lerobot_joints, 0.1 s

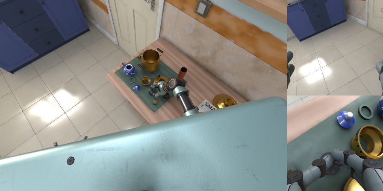R joints -1 3 79 35 -59 -8, 482 -158 70, 36 45 -82, 93 -17 32, 1, tips 0 -11 145, 12 2 144, -12 14 147. L joints -50 15 92 45 26 49, 251 374 103, 88 21 -42, 8 -95 -30, 126, tips 0 75 145, 12 -74 147, -12 -74 147. Torso joints 888. Base. Camera 110 -13 867, 40 -9 -91, -22 -98 0
{"right_j1.pos": -1.1, "right_j2.pos": 3.5, "right_j3.pos": 78.9, "right_j4.pos": 35.5, "right_j5.pos": -58.7, "right_j6.pos": -7.7, "right_grip.pos": 1, "right_thumb_x.pos": 0.0, "right_thumb_y.pos": -10.7, "right_thumb_z.pos": 145.1, "right_index_x.pos": 11.5, "right_index_y.pos": 1.9, "right_index_z.pos": 143.7, "right_middle_x.pos": -11.5, "right_middle_y.pos": 13.6, "right_middle_z.pos": 147.1, "left_j1.pos": -49.8, "left_j2.pos": 14.8, "left_j3.pos": 91.9, "left_j4.pos": 44.7, "left_j5.pos": 25.8, "left_j6.pos": 49.0, "left_grip.pos": 100, "left_thumb_x.pos": 0.0, "left_thumb_y.pos": 75.1, "left_thumb_z.pos": 145.4, "left_index_x.pos": 11.5, "left_index_y.pos": -74.1, "left_index_z.pos": 146.5, "left_middle_x.pos": -11.5, "left_middle_y.pos": -74.1, "left_middle_z.pos": 146.5, "t1.pos": 888.4, "forward.pos": 0.0, "left.pos": 0.0, "turn_left.pos": 0.0}

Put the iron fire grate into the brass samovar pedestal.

{"right_j1.pos": -4.3, "right_j2.pos": 3.9, "right_j3.pos": 86.4, "right_j4.pos": 32.4, "right_j5.pos": -58.7, "right_j6.pos": 0.9, "right_grip.pos": 0, "right_thumb_x.pos": 0.0, "right_thumb_y.pos": -3.2, "right_thumb_z.pos": 142.2, "right_index_x.pos": 11.5, "right_index_y.pos": 1.7, "right_index_z.pos": 144.2, "right_middle_x.pos": -11.5, "right_middle_y.pos": 4.3, "right_middle_z.pos": 144.1, "left_j1.pos": -49.8, "left_j2.pos": 14.8, "left_j3.pos": 91.9, "left_j4.pos": 44.6, "left_j5.pos": 25.8, "left_j6.pos": 49.0, "left_grip.pos": 100, "left_thumb_x.pos": 0.0, "left_thumb_y.pos": 75.2, "left_thumb_z.pos": 145.4, "left_index_x.pos": 11.5, "left_index_y.pos": -74.1, "left_index_z.pos": 146.5, "left_middle_x.pos": -11.5, "left_middle_y.pos": -74.1, "left_middle_z.pos": 146.5, "t1.pos": 888.4, "forward.pos": 0.1, "left.pos": 0.0, "turn_left.pos": 0.0}
